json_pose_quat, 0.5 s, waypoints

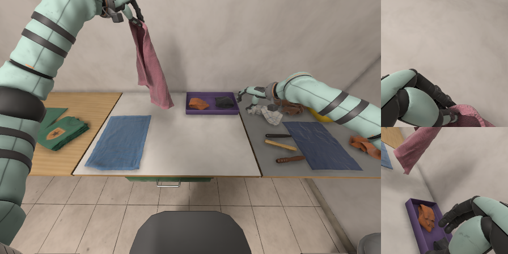R 552 -235 1084, 21 15 -97, 78 57 26, 37, tips 13 14 104, 18 64 105, 3 64 105. L 691 180 1346, 59 -26 -77, -70 31 -64, 0, tips 12 -32 105, 18 -45 106, 4 -45 106. Base. Head 0 45. Camera 107 -1 1438, 66 0 -75, 0 -100 0
{"right": {"position": [0.552, -0.235, 1.084], "rotation": [0.058, 0.448, 0.884, 0.117], "gripper": 0.037, "thumb": [0.013, 0.014, 0.104], "index": [0.018, 0.064, 0.105], "middle": [0.003, 0.064, 0.105]}, "left": {"position": [0.691, 0.180, 1.346], "rotation": [0.187, -0.514, 0.787, -0.286], "gripper": 0.000, "thumb": [0.012, -0.032, 0.105], "index": [0.018, -0.045, 0.106], "middle": [0.004, -0.045, 0.106]}, "base": [0.000, 0.000, 0.000], "head": [-0.001, 0.787]}

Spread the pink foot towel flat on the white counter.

{"right": {"thumb": [0.012, 0.014, 0.104], "index": [0.017, 0.064, 0.105]}, "left": {"position": [0.678, 0.158, 1.345], "rotation": [0.192, -0.541, 0.771, -0.277], "thumb": [0.019, -0.073, 0.078], "index": [0.015, -0.015, 0.089], "middle": [0.004, -0.030, 0.097]}, "head": [-0.002, 0.788]}
